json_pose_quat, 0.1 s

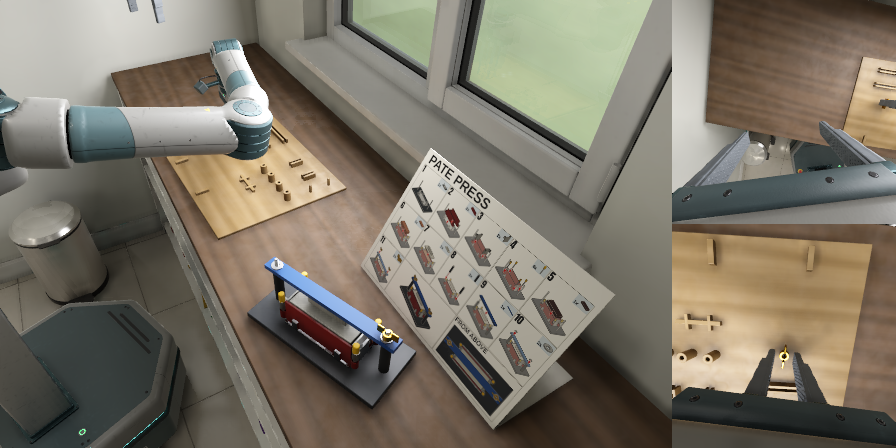R 638 -153 33, 0 0 -100, 38 92 -1, 33. L 676 258 291, 0 0 -100, 0 -100 0, 128. Base. Camera -72 -1119 795, 56 48 -68, 65 -76 0
{"right": {"position": [0.638, -0.153, 0.033], "rotation": [0.001, -0.194, -0.981, 0.003], "gripper": 0.033}, "left": {"position": [0.676, 0.258, 0.291], "rotation": [0.000, 1.000, 0.001, -0.001], "gripper": 0.128}, "base": [0.000, 0.000, 0.000]}

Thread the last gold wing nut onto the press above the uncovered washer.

{"right": {"position": [0.637, -0.153, 0.022], "rotation": [0.001, -0.193, -0.981, 0.002]}, "left": {"position": [0.676, 0.258, 0.292]}}
